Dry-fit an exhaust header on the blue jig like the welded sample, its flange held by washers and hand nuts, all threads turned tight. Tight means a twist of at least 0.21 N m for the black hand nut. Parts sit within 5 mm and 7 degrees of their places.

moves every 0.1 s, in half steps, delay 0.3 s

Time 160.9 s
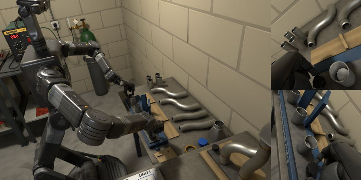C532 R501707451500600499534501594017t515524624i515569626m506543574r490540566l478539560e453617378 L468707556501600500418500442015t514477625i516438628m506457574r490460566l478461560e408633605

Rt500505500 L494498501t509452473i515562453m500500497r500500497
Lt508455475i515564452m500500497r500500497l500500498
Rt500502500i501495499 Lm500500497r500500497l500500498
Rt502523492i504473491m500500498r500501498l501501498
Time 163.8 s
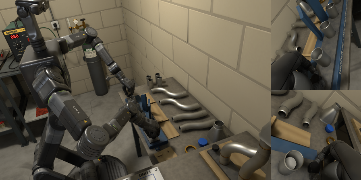C532 R499707452500600500600500492009t514534623i515570624m507545563r490543556l478541551e446639382 L466708554501600499419501559005t522465622i515434628m507455563r490457556l478458551e409607612

R508496496498528499500 L509496508t493463479i515568447
R508496496498528499500
R508496496498542499500 Lt492463479i514568446
R508496496500562500500e520524545
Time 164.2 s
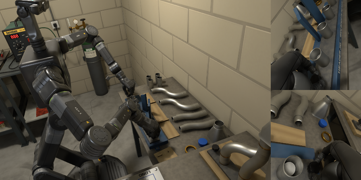C532 R499707452500600500597500474009t514534623i515570625m507545563r490543556l478542551e447643386 L466708554500600499421501561005t522464622i515434628m507455563r490457556l478458551e409606612

R508496496498556499500e522516542
R506496495498530499500
R506496495498510499500
Lt492463478i513568445
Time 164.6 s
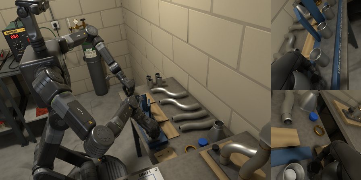C532 R499707452499600501584501446009t515533623i515570624m507545563r490543556l478542551e450647393 L466708554500600499421501561005t522464622i515434628m507455563r490457556l478458551e409606612

hold
R500500500500500500500 L500500500500500500500
Lt503460474i514563454
Lt505465477i510545464
